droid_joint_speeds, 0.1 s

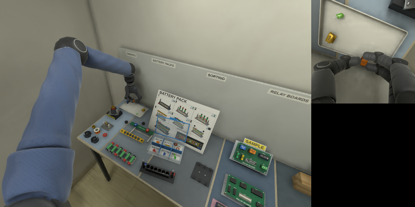R joints 116 31 131 71 37 36 127, 660 -936 46, -1 -6 -100, 87 49 -4, 6, tips 0 -17 158, 15 8 160, -15 16 160. Torso joints 660. Base. Camera -146 -382 845, 53 -54 -65, -71 -70 1

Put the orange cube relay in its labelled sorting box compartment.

[0.00, 0.00, 0.00, 0.00, 0.00, 0.00, 0.00, 0.98, 0.000, 0.000, 0.000, 0.000, 0.000, 0.000, 0.000, 0.000, 0.000, 0.000, 0.000, 0.000, 0.00]
